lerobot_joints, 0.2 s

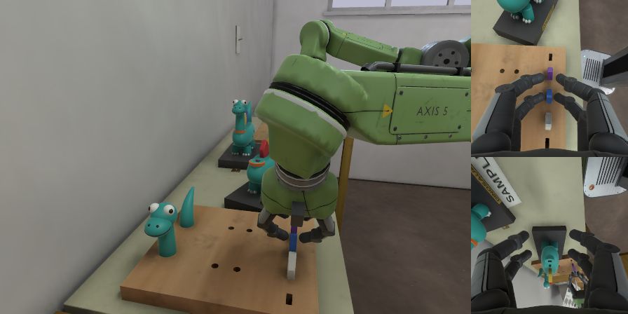R joints -10 -15 76 47 158 125 -22, 507 -25 113, 4 38 -92, -99 11 0, 64, tips 18 -40 146, 18 40 147, -18 40 147, -18 -40 146. L joints 45 -18 74 37 86 -141 31, 410 350 49, 14 -56 -82, -97 -25 0, 17, tips 18 17 146, 18 -16 146, -18 -15 146, -18 16 145. Torso joints 758. Base. Camera 318 756 299, 41 -85 -33, -90 -44 1
{"right_j1.pos": -10.4, "right_j2.pos": -15.1, "right_j3.pos": 75.6, "right_j4.pos": 47.3, "right_j5.pos": 158.1, "right_j6.pos": 124.9, "right_j7.pos": -22.0, "right_grip.pos": 51, "right_thumb_x.pos": 18.4, "right_thumb_y.pos": -39.9, "right_thumb_z.pos": 146.4, "right_index_x.pos": 18.4, "right_index_y.pos": 39.9, "right_index_z.pos": 146.8, "right_middle_x.pos": -18.4, "right_middle_y.pos": 39.9, "right_middle_z.pos": 146.8, "right_ring_x.pos": -18.4, "right_ring_y.pos": -39.7, "right_ring_z.pos": 146.5, "left_j1.pos": 44.8, "left_j2.pos": -18.4, "left_j3.pos": 74.2, "left_j4.pos": 37.1, "left_j5.pos": 86.4, "left_j6.pos": -141.1, "left_j7.pos": 30.6, "left_grip.pos": 13, "left_thumb_x.pos": 18.3, "left_thumb_y.pos": 17.0, "left_thumb_z.pos": 145.6, "left_index_x.pos": 18.4, "left_index_y.pos": -15.7, "left_index_z.pos": 145.5, "left_middle_x.pos": -18.4, "left_middle_y.pos": -15.1, "left_middle_z.pos": 145.7, "left_ring_x.pos": -18.4, "left_ring_y.pos": 15.8, "left_ring_z.pos": 145.5, "t1.pos": 758.3, "forward.pos": 0.0, "left.pos": 0.0, "turn_left.pos": 0.0}

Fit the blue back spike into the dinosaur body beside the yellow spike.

{"right_j1.pos": -10.4, "right_j2.pos": -15.2, "right_j3.pos": 75.6, "right_j4.pos": 47.4, "right_j5.pos": 158.1, "right_j6.pos": 124.9, "right_j7.pos": -22.0, "right_grip.pos": 50, "right_thumb_x.pos": 18.4, "right_thumb_y.pos": -40.1, "right_thumb_z.pos": 146.4, "right_index_x.pos": 18.4, "right_index_y.pos": 39.8, "right_index_z.pos": 146.9, "right_middle_x.pos": -18.4, "right_middle_y.pos": 39.8, "right_middle_z.pos": 146.9, "right_ring_x.pos": -18.4, "right_ring_y.pos": -40.0, "right_ring_z.pos": 146.5, "left_j1.pos": 44.8, "left_j2.pos": -17.7, "left_j3.pos": 72.1, "left_j4.pos": 37.7, "left_j5.pos": 85.1, "left_j6.pos": -139.6, "left_j7.pos": 28.9, "left_grip.pos": 13, "left_thumb_x.pos": 18.3, "left_thumb_y.pos": 16.5, "left_thumb_z.pos": 145.3, "left_index_x.pos": 18.4, "left_index_y.pos": -14.4, "left_index_z.pos": 144.7, "left_middle_x.pos": -18.4, "left_middle_y.pos": -13.9, "left_middle_z.pos": 144.9, "left_ring_x.pos": -18.4, "left_ring_y.pos": 14.6, "left_ring_z.pos": 144.6, "t1.pos": 758.3, "forward.pos": 0.0, "left.pos": 0.0, "turn_left.pos": 0.0}
